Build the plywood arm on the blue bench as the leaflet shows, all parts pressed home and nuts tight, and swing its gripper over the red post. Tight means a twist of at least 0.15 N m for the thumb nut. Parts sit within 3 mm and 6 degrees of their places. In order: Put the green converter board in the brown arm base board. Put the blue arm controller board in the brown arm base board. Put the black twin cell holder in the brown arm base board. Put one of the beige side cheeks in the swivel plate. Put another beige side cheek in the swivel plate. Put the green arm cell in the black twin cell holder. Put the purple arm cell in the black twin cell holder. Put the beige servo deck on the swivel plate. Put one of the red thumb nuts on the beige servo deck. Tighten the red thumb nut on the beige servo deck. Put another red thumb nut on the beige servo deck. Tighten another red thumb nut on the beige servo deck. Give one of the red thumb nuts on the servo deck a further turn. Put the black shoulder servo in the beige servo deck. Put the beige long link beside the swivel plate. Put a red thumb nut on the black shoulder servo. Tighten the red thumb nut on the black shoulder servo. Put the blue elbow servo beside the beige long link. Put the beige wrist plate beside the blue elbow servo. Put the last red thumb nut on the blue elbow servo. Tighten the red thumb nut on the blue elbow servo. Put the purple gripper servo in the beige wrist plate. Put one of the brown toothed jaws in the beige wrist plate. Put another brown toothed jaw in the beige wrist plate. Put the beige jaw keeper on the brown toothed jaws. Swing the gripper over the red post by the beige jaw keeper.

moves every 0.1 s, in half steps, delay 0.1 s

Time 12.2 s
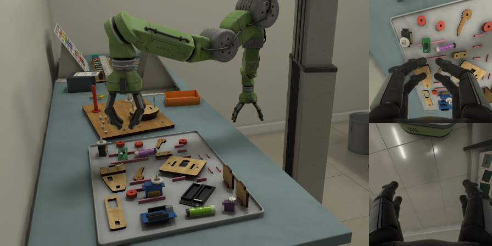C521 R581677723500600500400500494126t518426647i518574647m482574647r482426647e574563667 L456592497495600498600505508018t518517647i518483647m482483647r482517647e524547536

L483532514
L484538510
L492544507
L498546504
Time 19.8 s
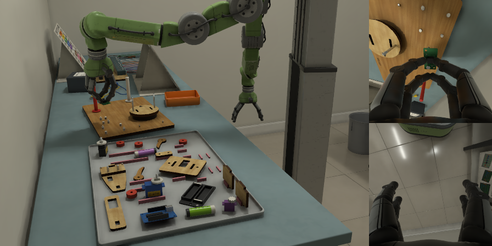C521 R580677723500600500400500494126t518426647i518574647m482574647r482426647e574562668 L425594567493597522414505449011t518512647i518484647m482494645r482505646e507537557

L484526545499518506500
L489540534499506502500
L495546515
L501540503
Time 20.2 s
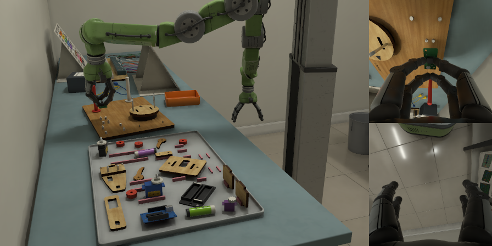C521 R580677723500600500400500494126t518426647i518574647m482574647r482426647e574562668 L422600575493597523408502462011t518512647i518484647m482494645r482505646e504536560

L503526499
L503514497
hold
hold
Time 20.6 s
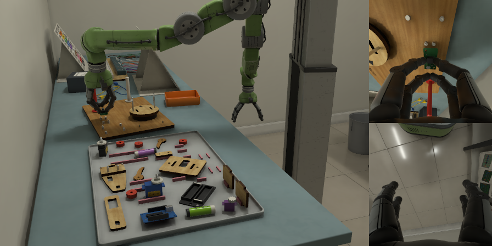C521 R580677723500600500400500494126t518426647i518574647m482574647r482426647e574562668 L422605575492597523408502461011t518512647i518484647m482494645r482505646e504537560

hold
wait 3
L502498496
hold
hold
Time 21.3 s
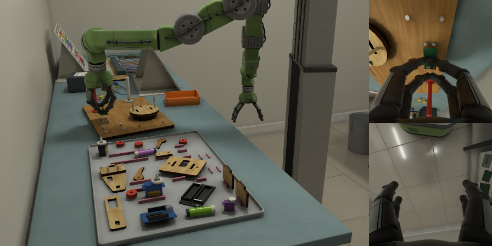C521 R580677723500600500400500494126t518426647i518574647m482574647r482426647e574562668 L422605575492597523408502461011t518512647i518484647m482494645r482505646e504537560

L503498499
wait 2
L504506500
L506514501500502500500
L506518501
L504516500
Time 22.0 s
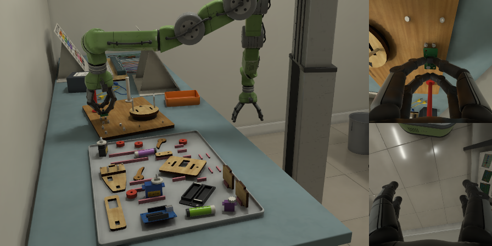C521 R580677723500600500400500494126t518426647i518574647m482574647r482426647e574562668 L423607575492597523408502462011t518512647i518484647m482494645r482505646e504537560

L504510500
hold
hold
hold
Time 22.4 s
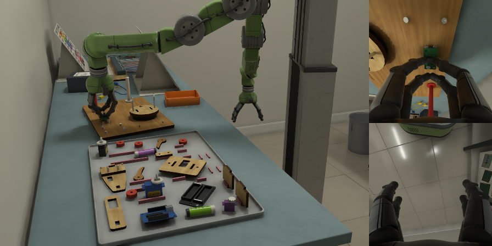C521 R580677723500600500400500494126t518426647i518574647m482574647r482426647e574562668 L423609575493597523408502462011t518512647i518484647m482494645r482505646e504538560

hold
L503500499500502500500
hold
L503502499
L503502499
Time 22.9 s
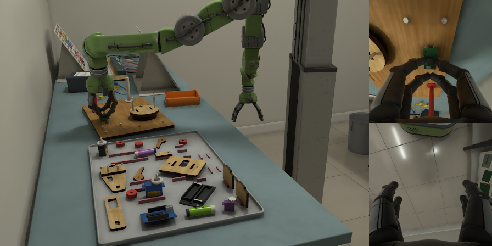C521 R580677723500600500400500494126t518426647i518574647m482574647r482426647e574562668 L423610575493597523407502463011t518512647i518484647m482494645r482505646e504538560

L503506499
L501510498
L501512498
L503512499
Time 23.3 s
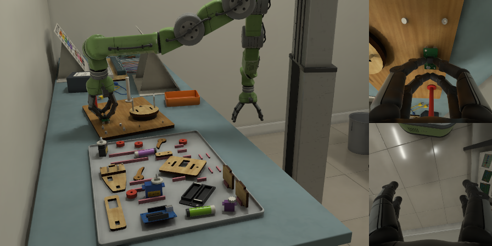C521 R581677723500600500400500494126t518426647i518574647m482574647r482426647e574562668 L423612575493597523407502463011t518512647i518484647m482494645r482505646e504538560

L503510499
hold
hold
hold
